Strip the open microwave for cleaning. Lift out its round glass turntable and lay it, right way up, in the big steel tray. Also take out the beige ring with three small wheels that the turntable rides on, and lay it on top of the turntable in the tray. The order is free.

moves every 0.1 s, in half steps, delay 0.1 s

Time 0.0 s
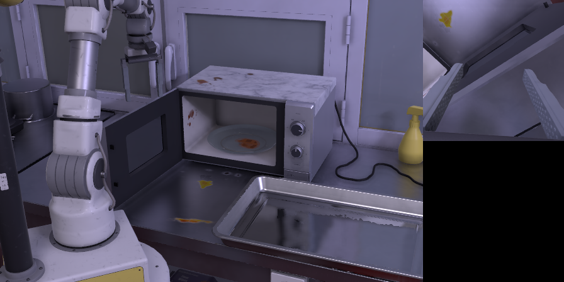C523 R446628643500600500406500465080e432544561

hold
R511500498504506501500
R529500495508518501500
R548502491512528502500
R555504487516532501500
R561506487518536502500
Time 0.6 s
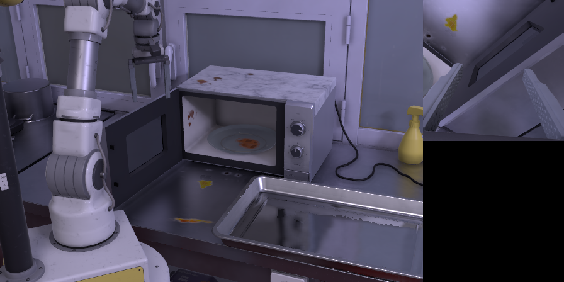C523 R453628642499600506403501478080e433543558

R561506487518536502500
R563510488518536502500
R563512488518536502500
R560514487516534503500
R552514490514530503500
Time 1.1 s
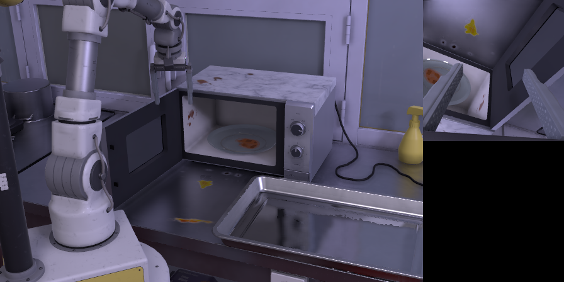C523 R469631638502598522400500509080e434540551

R539510492510522501500
hold
hold
R500500500501500498500
hold
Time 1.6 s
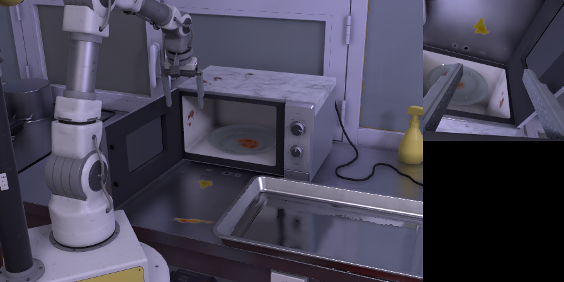C523 R475632637504596527402498522080e435540550

hold
hold
R504504501500502500500
R509512505502508501500
R518524510506516500500
R526536515511524499500e515506512
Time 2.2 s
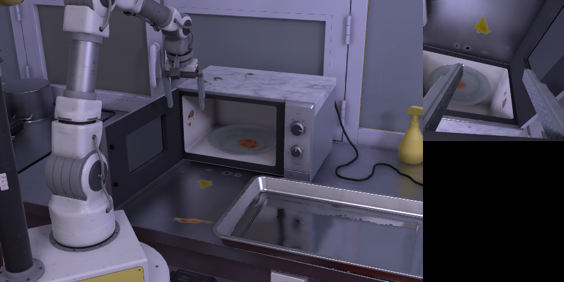C523 R476634638505596528403498525080e435540550

R534546518513530498500e523508514
R540556520517538500500e527510520
R541560523521542501500e528512522
R543564523526548505500e535516523
R545566522532550507500e541520523
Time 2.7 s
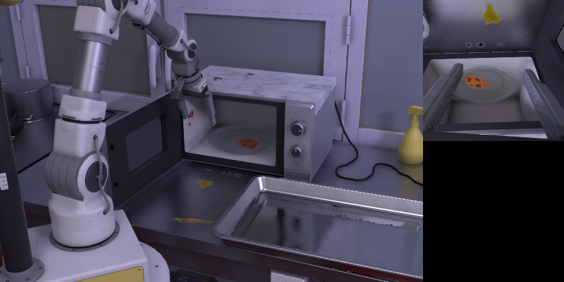C523 R485647643515591538416492553080e441542555

R542566521537552511500e545520522
R535560516540552514500e548522519
R529554514542552519500
R523544512547550523500e556526511
R518536508548548525500e556528509
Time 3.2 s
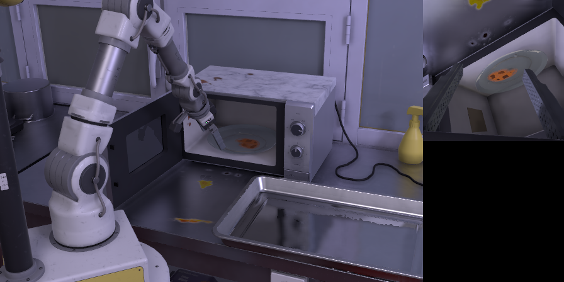C523 R495662648526578557450461577080e452548560

R509524505550544528500e554528504
R506514502551542530500e553528499
R503504499548536532500e550526496
R501498498545532530500
R499492497541526527500
